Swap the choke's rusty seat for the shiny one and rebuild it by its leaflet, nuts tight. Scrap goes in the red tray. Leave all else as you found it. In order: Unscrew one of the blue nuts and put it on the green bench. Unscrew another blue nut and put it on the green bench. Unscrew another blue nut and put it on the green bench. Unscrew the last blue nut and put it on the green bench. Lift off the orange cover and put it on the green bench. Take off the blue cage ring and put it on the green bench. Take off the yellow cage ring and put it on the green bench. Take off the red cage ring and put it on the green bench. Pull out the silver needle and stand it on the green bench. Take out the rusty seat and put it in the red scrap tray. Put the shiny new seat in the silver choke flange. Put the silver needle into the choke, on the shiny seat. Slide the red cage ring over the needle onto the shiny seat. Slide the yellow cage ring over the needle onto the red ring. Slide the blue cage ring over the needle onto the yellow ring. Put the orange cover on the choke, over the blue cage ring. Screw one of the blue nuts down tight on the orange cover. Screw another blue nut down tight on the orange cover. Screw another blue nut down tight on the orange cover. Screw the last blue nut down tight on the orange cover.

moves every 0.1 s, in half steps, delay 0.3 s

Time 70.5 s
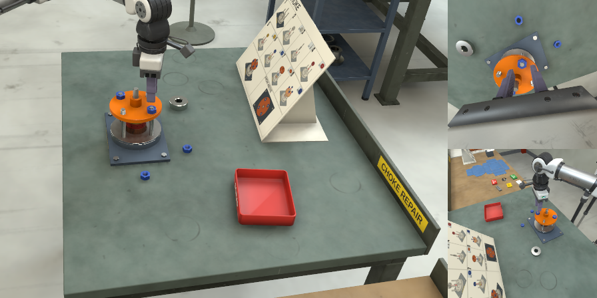C540 R465691524500600499498499400033e399645584

hold
R500514500500476500500
R500530500500456500500
R499540501500464500500
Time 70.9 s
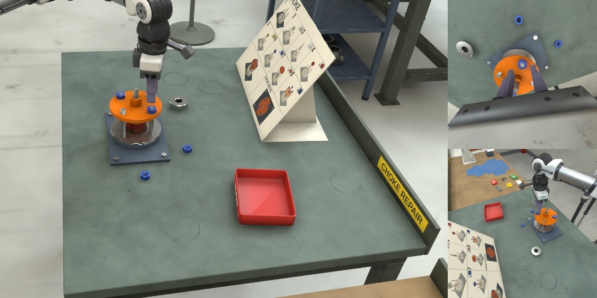C540 R466692524499600500498500400033e399646584

R500540500499482499500
R500534500
R500524500500498500467
R500512500
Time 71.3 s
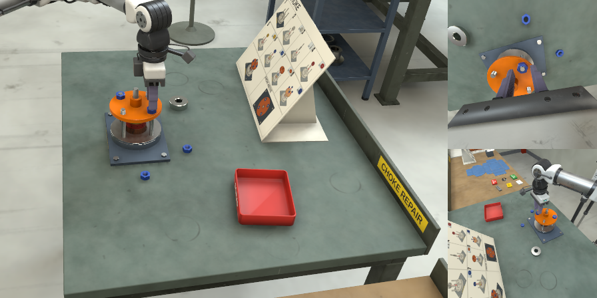C540 R465699524500600500521500402033e399649585

hold
hold
hold
hold
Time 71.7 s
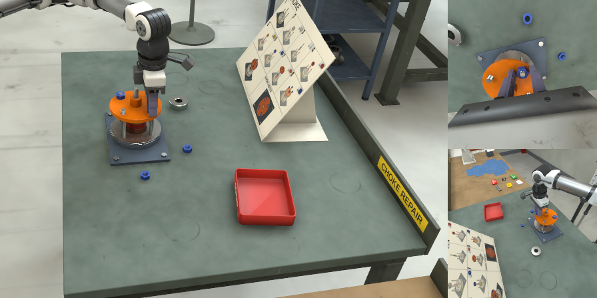C540 R466702524500600500522500402022e399650585

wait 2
R500500500500484500500
R500500500500462500500
R500500500500428500500
R500500500500398500500
R500500500500382500500
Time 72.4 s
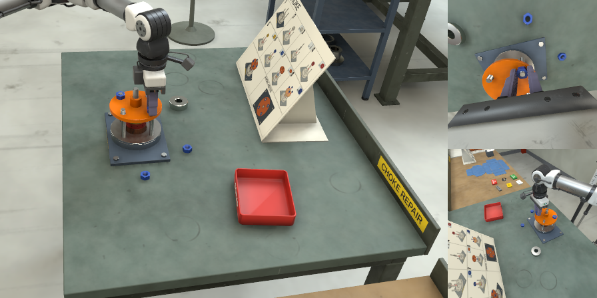C540 R466702524500600500529500404021e399650585

R500500500500380500500
R500500500500382500500
R500500500500384500500
R501500499500382500500
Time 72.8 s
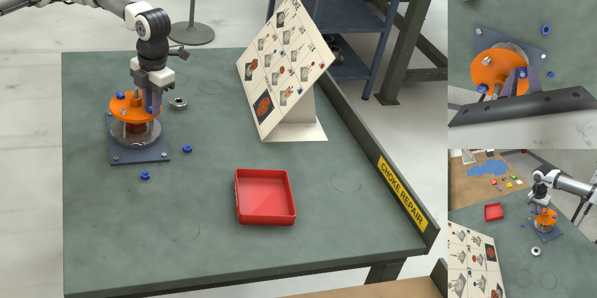C540 R465702524500600500579500439021e398648585

R501500499500382500500
R501500499500382500500
R501500499500382500500
R501500499500382500500
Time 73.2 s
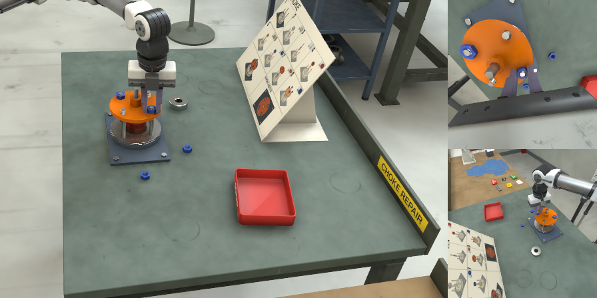C540 R465702524500600500598500520021e398645585

R501500499499382499500
R503500500499382499500
R503500500500384500500e499492499
R503500500500384500500
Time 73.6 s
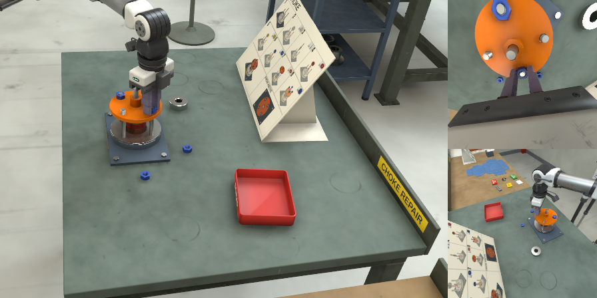C540 R465702524500600501549500587021e398641584

R503500500500382500500
R503500500500382500500
R503500500500382500500
R501500501500382500500
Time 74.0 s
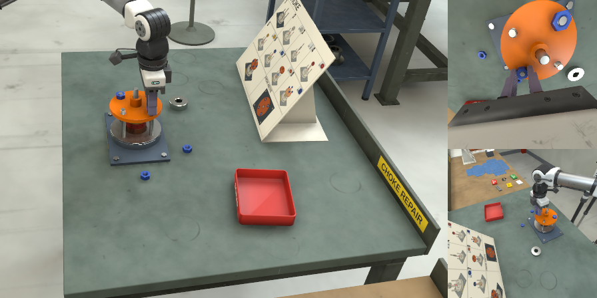C540 R465702524500600500466500594021e398639584

R501500501500382500500
R501500501500382500500
R501500501500390500510
R501500501500430500500
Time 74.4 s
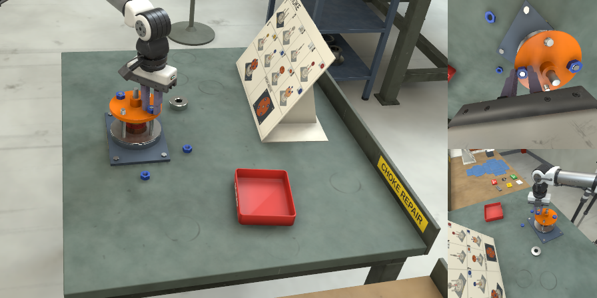C540 R465702523500600500403500526021e397633582

R501500501500474500500
R501500501500496500500
hold
hold
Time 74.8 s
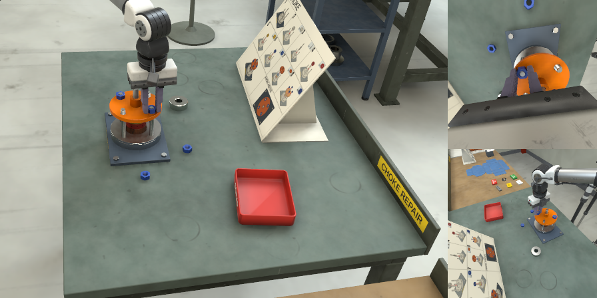C540 R465702523500600500407500463021e397629581

R499500499500508500500
R499500499500548500500
R500500500500592500500
R500500500500616500500
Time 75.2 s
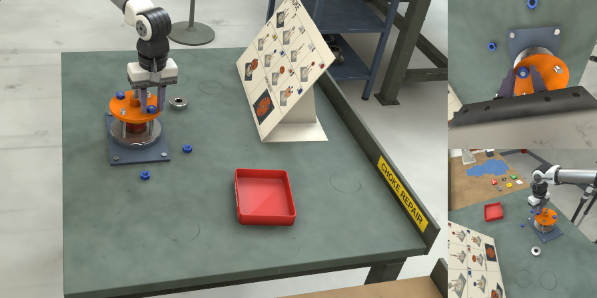C540 R466702524500600500407500463031e397629581

R500500500500620500500
R500500500500620500500
R500500500500618500500e501528507
R500500500500618500500
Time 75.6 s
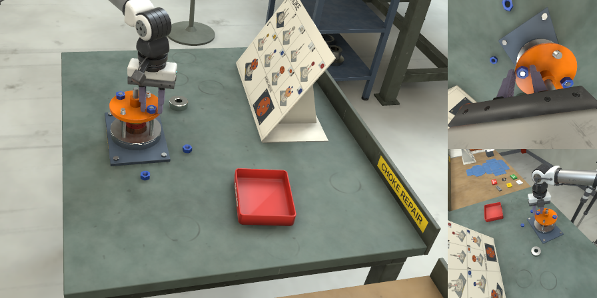C540 R465702524500600500404500528031e397633583

R500502500500620500500
R500500500499620499500
R500500500499620499500
R500500500501620499500
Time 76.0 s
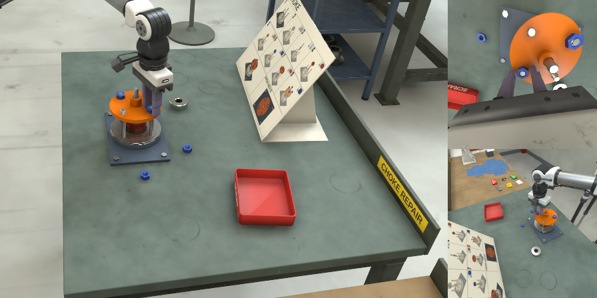C540 R465702524500600500460500592031e398639584

R500500500500620500500
R500500500500618500500
R501500501500618500500
R500502500500620500500
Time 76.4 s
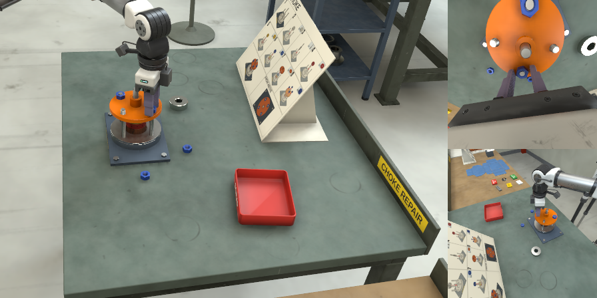C540 R465702523500600500545500589031e398642584

R500500500500620500500
R500500500500620500500
R500500500500620500500
R500500500500618500500
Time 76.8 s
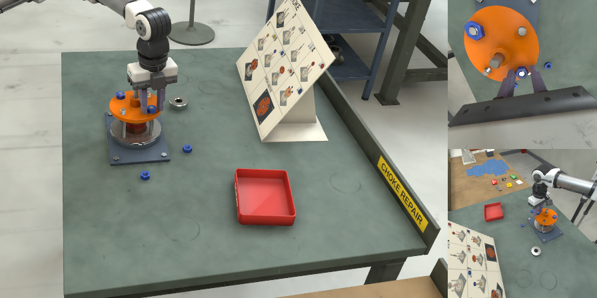C540 R466702524500600500594500534031e398644585

R500500500500618500500
R500500500500620500500e501518501
R500500500500620500500
R500500500500620500500
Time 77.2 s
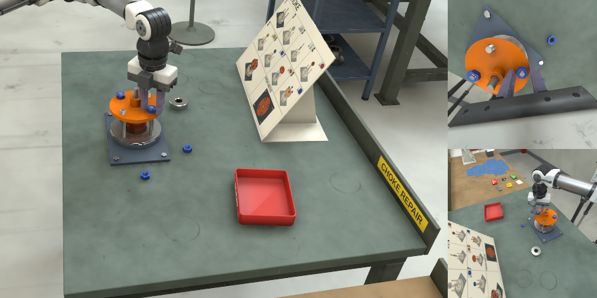C540 R466702524500600500587500450031e398647585

R500500500501612499469
R500500500500570500500
R500500500500526500500
hold
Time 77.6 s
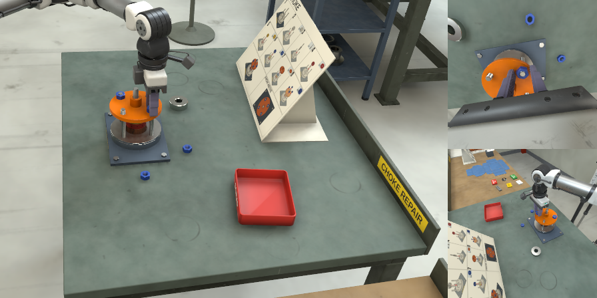C540 R466702524500600500507500400031e399650585

hold
hold
R500500500500500500500
hold
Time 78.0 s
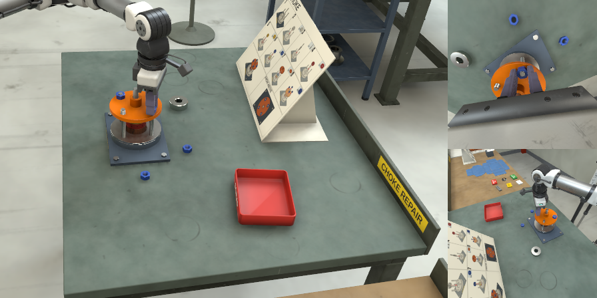C540 R466702524500600500486500401021e399650585

hold
R500500500500452500500
R500500500500404500500
R500500500500382500500
R500500500500380500500
R500500500500380500500e500498500
R500500500500380500500
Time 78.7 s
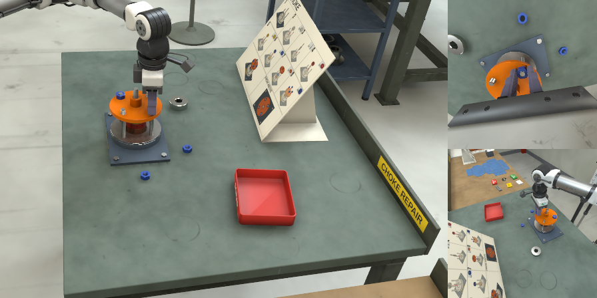C540 R466702524500600500519500402021e399649585

R500500500500380500500
R500500500500380500500
R501500499500380500500
R501500499500380500500
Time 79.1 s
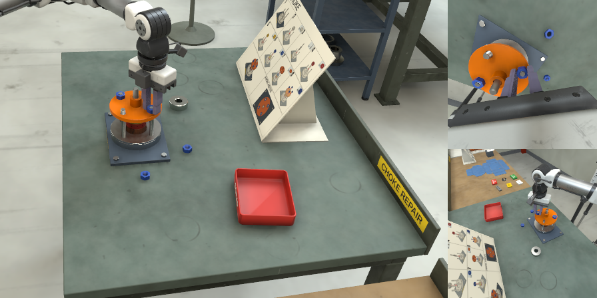C540 R465702524500600500592500462021e398647585

R501500499500380500500
R501500499500382500500
R501500499500382500500
R501500499500380500500
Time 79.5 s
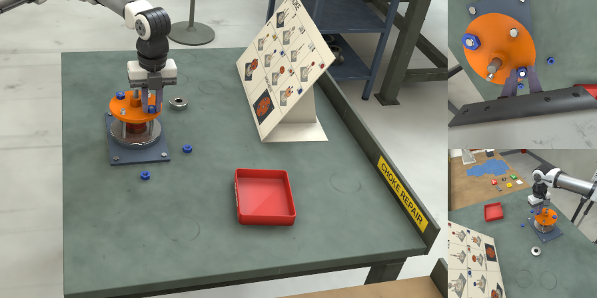C540 R465702524500600500589500546021e398644585

R503500500500380500500
R503500500500380500500
R503500500500380500500
R503500500500380500500
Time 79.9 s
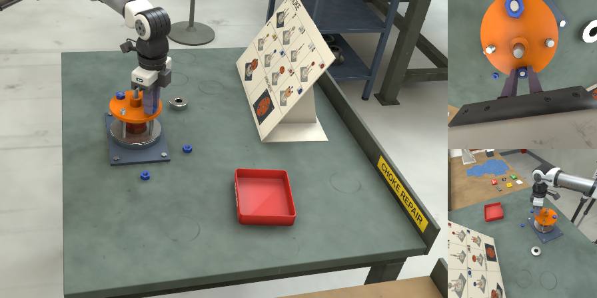C540 R465702524500600500532500595021e398641584

R503500500500380500500e497484497
R503500500500380500500
R501500501500380500500
R501500501500380500500
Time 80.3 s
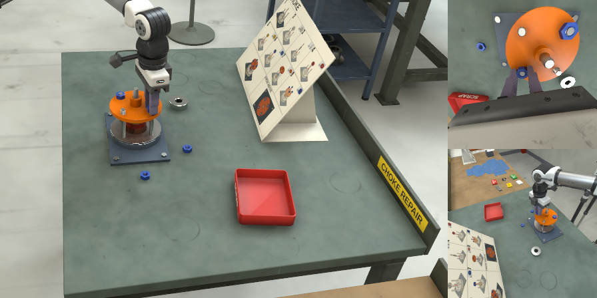C540 R465702523500600500439500579021e397636583

R501500501500380500500
R501500501500388500510
R501500501500428500500
hold
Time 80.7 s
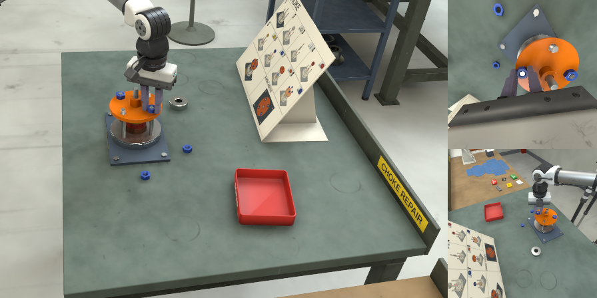C540 R465701523500600500401500515021e397632582

R501500501500496500500
hold
hold
R499500499500508500500
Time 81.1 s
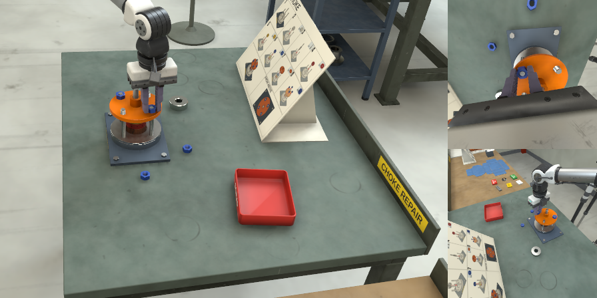C540 R465701523500600500407500462022e397628581

R499500499500548500500
R500500500500592500500e502528509
R501502501500616500500
R500502500500620500500
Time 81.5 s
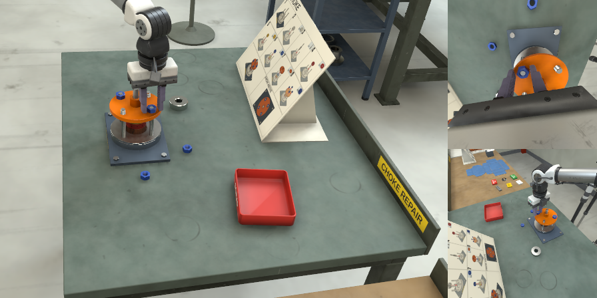C540 R465701524500600500405500468031e397629581

R500500500500620500500
R500500500500620500500
R500500500500618500500
R500500500500618500500
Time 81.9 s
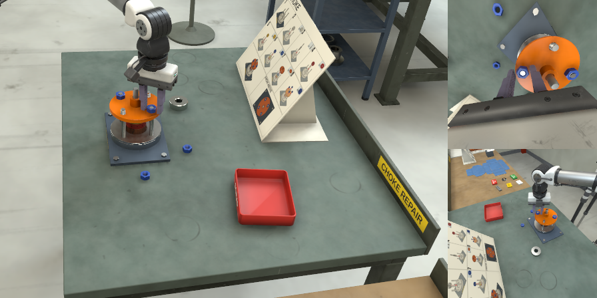C540 R466702524500600500407500538031e397634583

R499500499499620499500
R500500500499620499500
R500500500500620500500
R500500500500620500500
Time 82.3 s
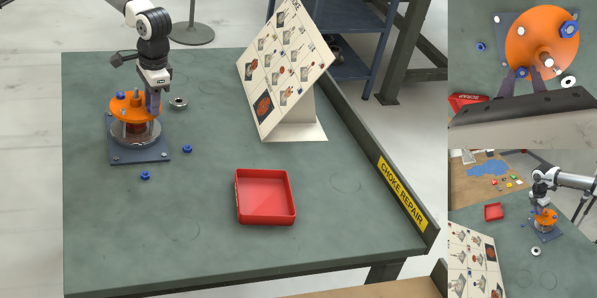C540 R466702524499600500469500595031e398638584

R500500500501620499500
R500500500500618500500
R500500500500618500500e504524502
R500500500500620500500
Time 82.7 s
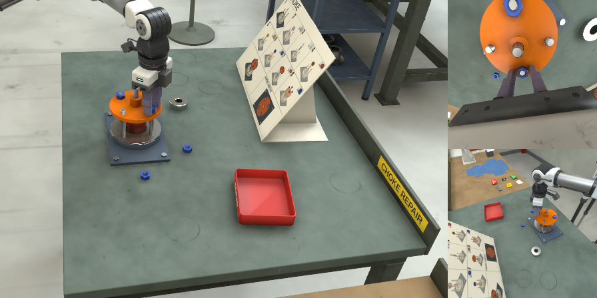C540 R465701523500600500554500584031e398642584

R500502500500620500500
R500502500500620500500
R500500500500620500500
R500500500500618500500
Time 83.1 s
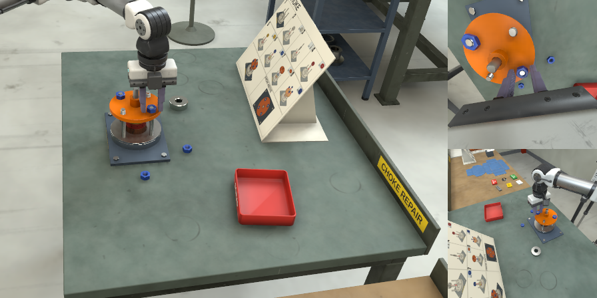C540 R465701524500600500599500514031e398646585

R500500500500618500500
R500500500500620500500
R500500500500620500500
R500500500500612500469
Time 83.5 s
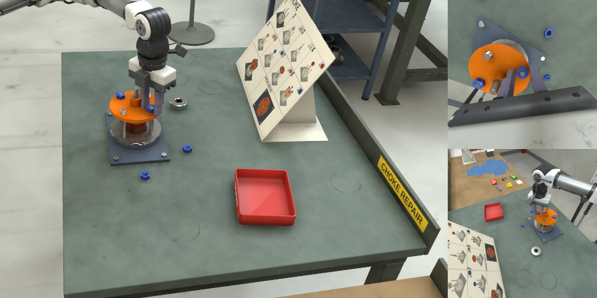C540 R465702524500600500574500433031e399648585

R500500500500570500500e499510501
R500500500500526500500
hold
hold
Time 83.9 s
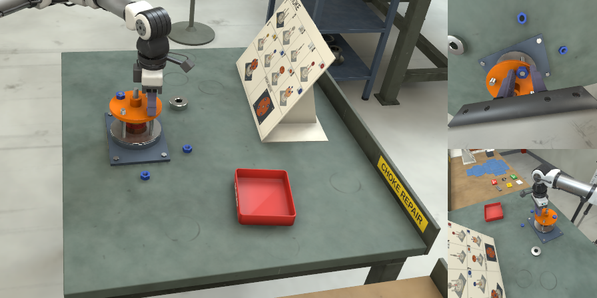C540 R465702524500600500498500400031e399650585

hold
hold
hold
R500500500500452500500
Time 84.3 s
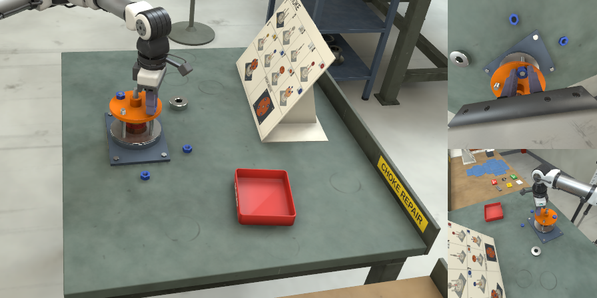C540 R465702524500600500487500401021e399651585

R500500500500404500500
R500500500500382500500
R500500500500382500500e500494500
R500500500500380500500
R500500500500380500500
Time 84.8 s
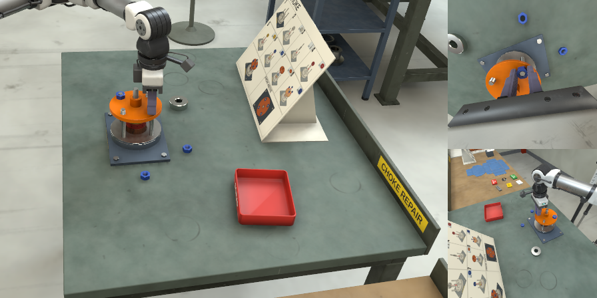C540 R465702524500600500520500402021e399650585

R500500500500380500500
R500500500500380500500
R500500500500380500500
R501500499500382500500
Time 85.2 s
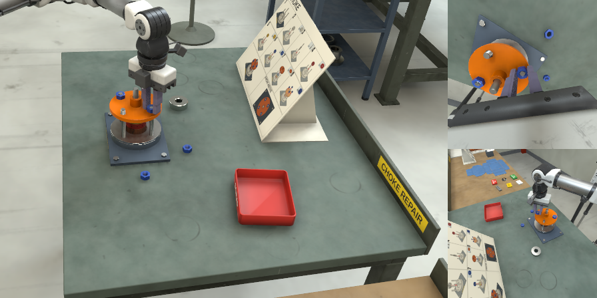C540 R465701524500600500588500452021e398648585

R501500499500382500500
R501500499500380500500
R501500499500380500500
R501500499500380500500e499490499
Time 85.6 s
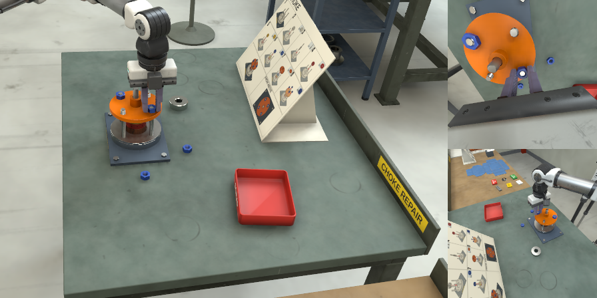C540 R465701524500600500593500536021e398644585

R503500500500380500500
R503500500500380500500
R503500500499380499500
R503500500499380499500
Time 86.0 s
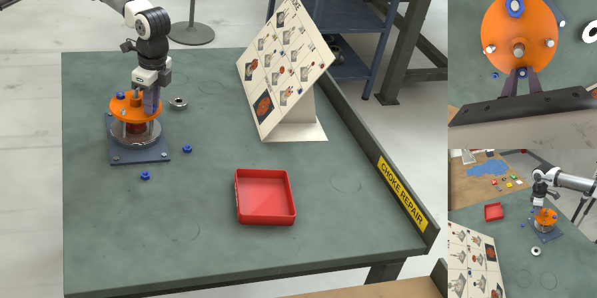C540 R465701524500600501532500595021e398641584

R503500500500382500500
R503500500500382500500
R501500501500380500500
R501500501500380500500e499482496
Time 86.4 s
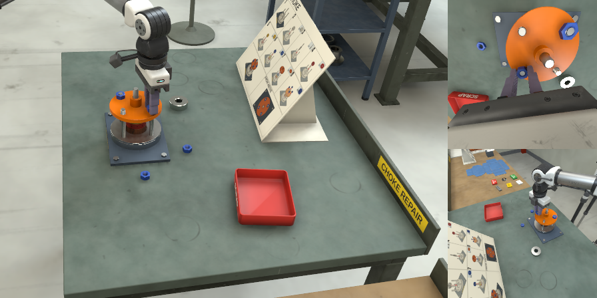C540 R465701524500600500448500585021e397637583

R501500501500380500500
R501500501500388500510
R501500501500428500500
hold
